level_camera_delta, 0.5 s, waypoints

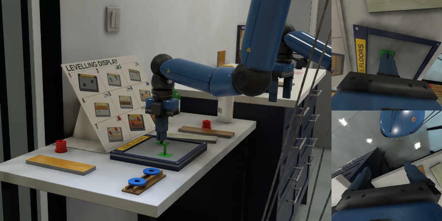R 417 265 1505, 0 100 0, -67 0 -74, 94. L -6 364 1300, 0 100 0, 90 0 -43, 2. Base. Camera 1290, 0 21 98, 100 -2 0

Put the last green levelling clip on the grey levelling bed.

R500500500 L500500500500500500515 B500500500
